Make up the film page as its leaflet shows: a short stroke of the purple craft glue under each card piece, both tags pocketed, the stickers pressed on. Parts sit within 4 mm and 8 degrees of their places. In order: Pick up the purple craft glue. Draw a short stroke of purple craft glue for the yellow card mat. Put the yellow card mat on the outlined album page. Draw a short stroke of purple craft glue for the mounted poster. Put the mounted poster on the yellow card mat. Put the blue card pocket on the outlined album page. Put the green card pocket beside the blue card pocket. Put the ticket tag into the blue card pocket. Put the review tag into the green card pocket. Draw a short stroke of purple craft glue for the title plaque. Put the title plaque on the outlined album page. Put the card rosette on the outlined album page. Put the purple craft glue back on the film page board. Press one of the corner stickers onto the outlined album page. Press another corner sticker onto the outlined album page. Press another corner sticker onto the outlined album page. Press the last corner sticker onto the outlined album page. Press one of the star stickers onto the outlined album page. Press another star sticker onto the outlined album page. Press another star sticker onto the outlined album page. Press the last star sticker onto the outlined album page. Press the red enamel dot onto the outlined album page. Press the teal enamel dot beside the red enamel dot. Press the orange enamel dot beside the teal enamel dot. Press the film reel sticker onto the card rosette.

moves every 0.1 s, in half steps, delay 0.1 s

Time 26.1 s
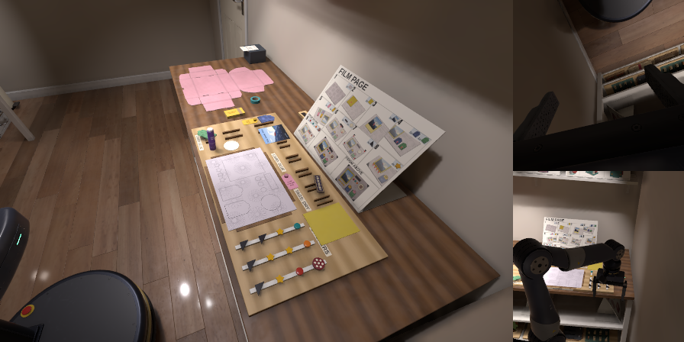C545 R401570262499600500475499597110e328494301

hold
B503501500
B509505502
B519510503
B528515505
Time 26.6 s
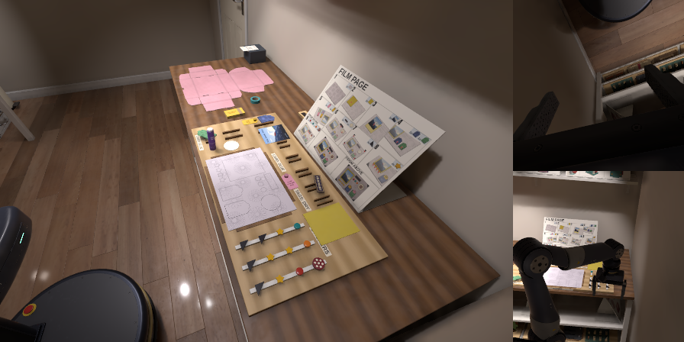C545 R404570265500600501474499597110e332494304

B537519506
B544523508
B550526509
B554528509
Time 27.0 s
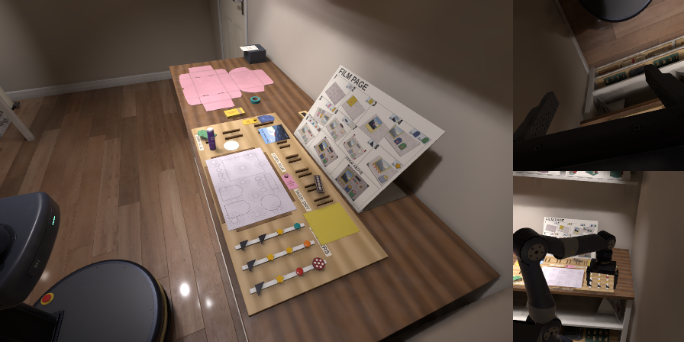C545 R420570281499600501472499596110e347494318

B557530509
B560531510
B559531511
B558530510
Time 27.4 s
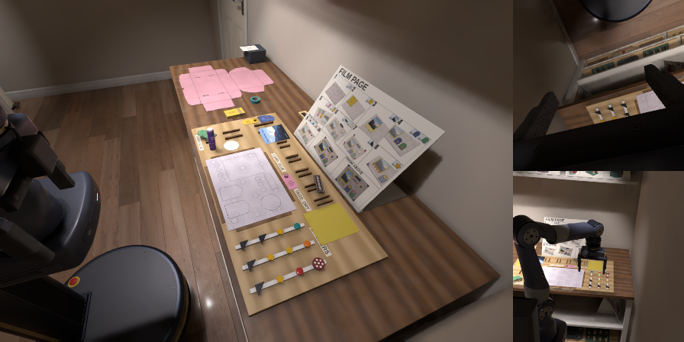C545 R442571304499600500469499595110e367494339

B555528509
B550526509
B544523508
B537519506
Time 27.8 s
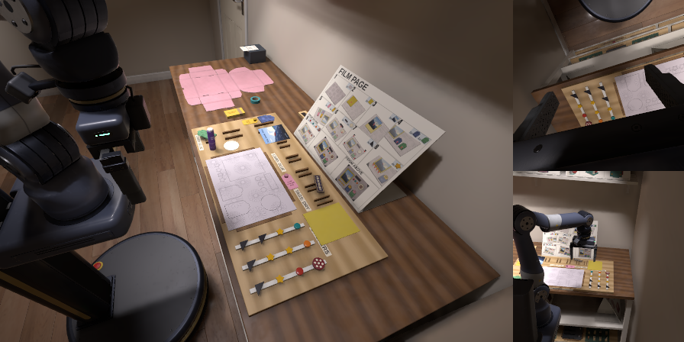C545 R462571326499600500466500594110e384494357

B529515505
B520511504
B511506502
hold
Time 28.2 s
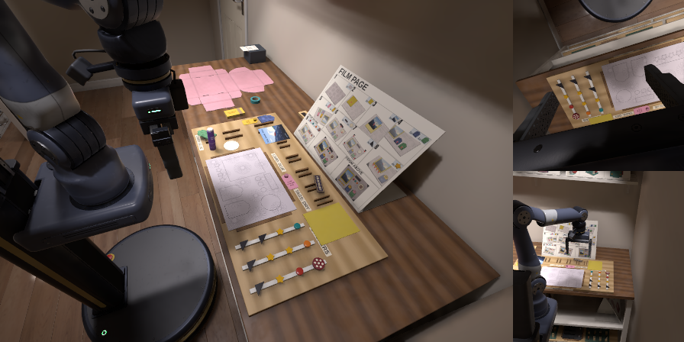C545 R468571334499600500466500594110e392494365

hold
hold
hold
hold
R507510519500506500500
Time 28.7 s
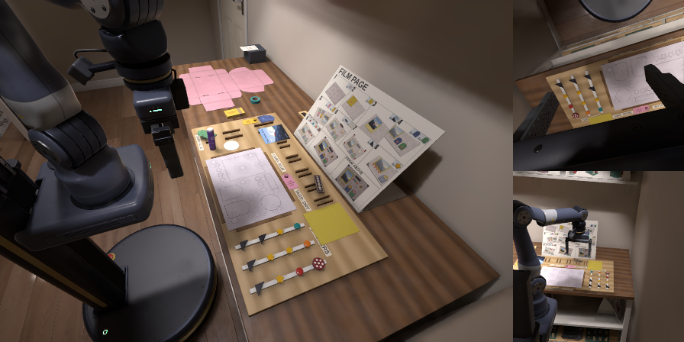C545 R467570333499600500466499594110e392494365

R513524539500512500500
R521538565500518500500
R527546583500522500500
R530552591501526498500
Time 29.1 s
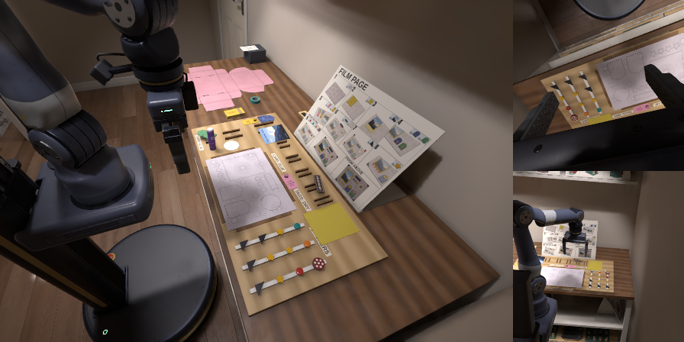C545 R471577344499600500476500597110e394494363

R531554594501526498500
R530556596503526499500
R531556594503528499500
R532552592501528498500
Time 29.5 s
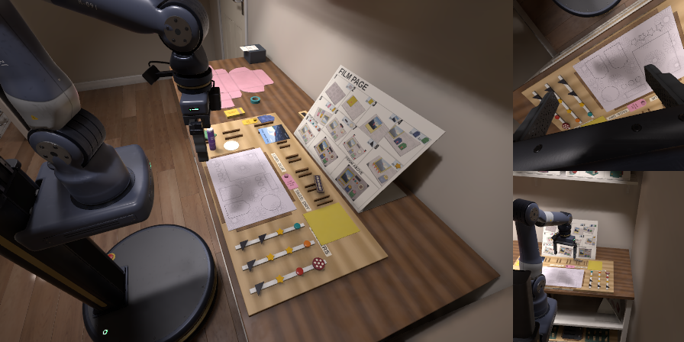C545 R478589364499600500495500600110e404494362

R529550589501524498500
R522540570503520499500
R516528547503514499500
R507512523
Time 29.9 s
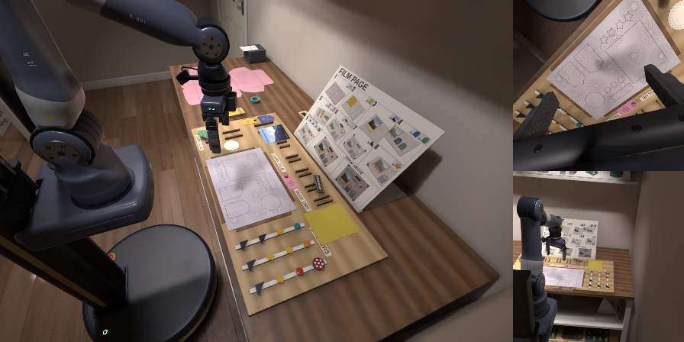C545 R483598381500600499512501599110e414495365

hold
R500500500
R501500498
hold
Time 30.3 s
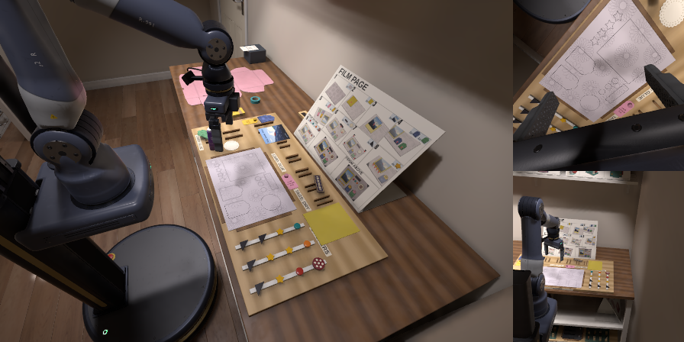C545 R484599383500600500513500599110e415495366

hold
R501498498500502500500
hold
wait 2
R490514517514518507460
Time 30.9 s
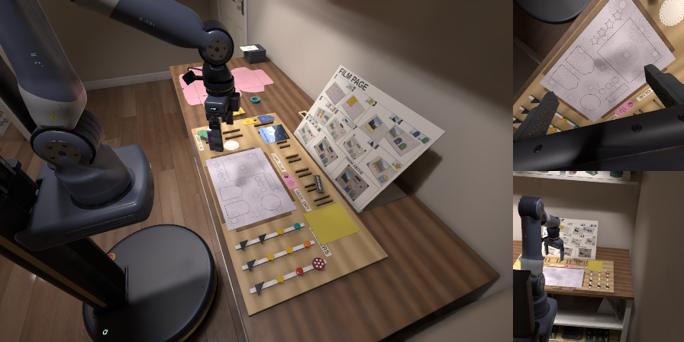C545 R484599382500600500514500599110e415495366

R479528536530538516460
R472540551541552526460
R469546563547560533500
R467548566547562542500
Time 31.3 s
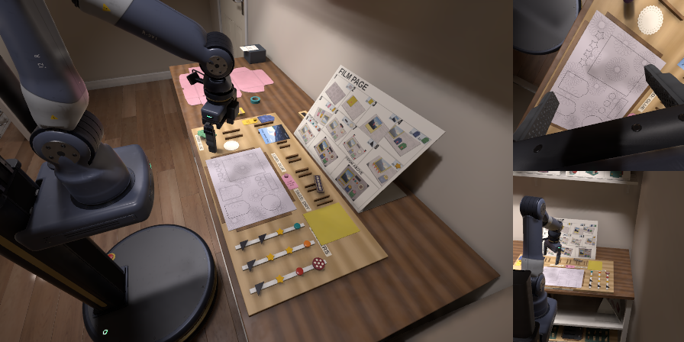C545 R480606391490596525544482588110e422497366

R467548566545562550500
R465548565543558555460
R466548564541552559460
R472540555533540553467
